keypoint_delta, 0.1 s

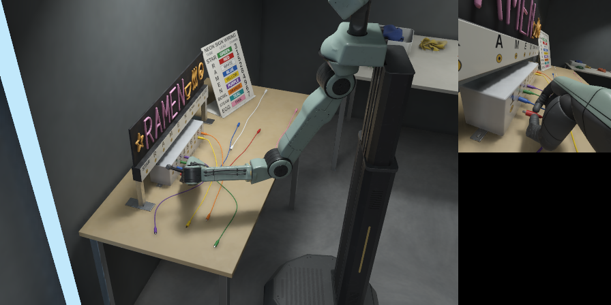R -191 1406 1766, -35 86 36, 38 -22 90, 0, tips 23 42 129, 25 67 131, 8 54 76, -14 51 68. Base. Camera 2305, 0 59 81, 100 0 0

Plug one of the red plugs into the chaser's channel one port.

R500500500500500500500500500t501503499i501496498m500500501r500500501
